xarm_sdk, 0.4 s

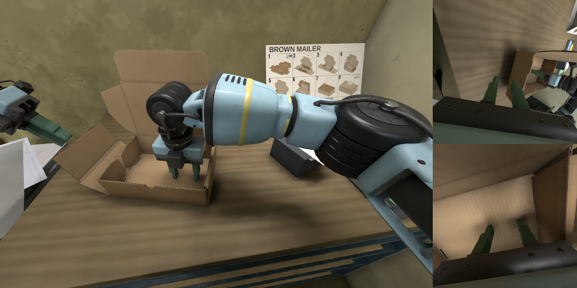R 509 77 15, 0 0 -100, -15 -99 0, 50. L 556 387 111, 3 -61 -79, -11 -79 60, 26. Base. Head -1 40. Camera 235 -2 353, 77 -1 -64, -2 -100 0
right.set_servo_cartesian([508.9, 77.0, 14.8, -180.0, -0.2, -8.8])
right.set_gripper_position(383)
left.set_servo_cartesian([555.9, 387.0, 111.1, 142.8, -5.3, -4.1])
left.set_gripper_position(201)
base.move(0.0, 0.0, 0.0)
head.move(-1.0, 39.8)

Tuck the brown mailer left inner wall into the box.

right.set_servo_cartesian([510.0, 75.8, 1.8, -180.4, -0.1, -9.0])
right.set_gripper_position(385)
left.set_servo_cartesian([550.7, 330.0, 62.7, 129.6, -6.0, -0.9])
left.set_gripper_position(358)
head.move(-1.0, 39.7)
